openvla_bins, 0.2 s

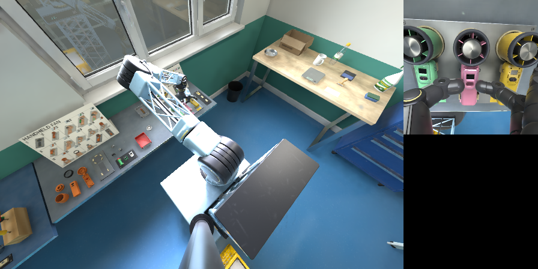R -154 -281 1240, 3 45 89, 75 -60 28, 18, tips 0 -23 158, 30 116 164, 0 18 160, -30 116 164. Camera 1025, 0 -48 -88

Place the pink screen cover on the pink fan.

127 129 130 128 128 128 24 128 128 128 128 128 128 128 128 128 128 128 128
